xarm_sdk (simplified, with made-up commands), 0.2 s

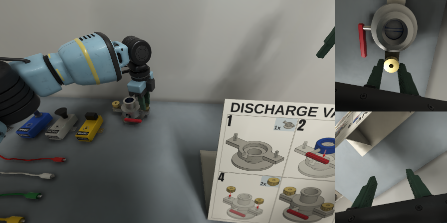R 536 -367 316, 0 0 -100, 44 90 0, 60. L 621 118 79, -1 -1 -100, 97 -25 0, 29. Base. Camera 220 4 421, 73 4 -69, 6 -100 0
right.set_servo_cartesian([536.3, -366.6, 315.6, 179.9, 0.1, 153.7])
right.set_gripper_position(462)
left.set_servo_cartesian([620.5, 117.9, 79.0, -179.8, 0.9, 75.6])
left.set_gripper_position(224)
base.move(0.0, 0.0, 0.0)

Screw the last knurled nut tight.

right.set_servo_cartesian([536.4, -366.0, 315.8, 179.9, 0.1, 153.6])
left.set_servo_cartesian([622.2, 121.0, 79.0, -180.7, 0.4, 47.6])
left.set_gripper_position(142)
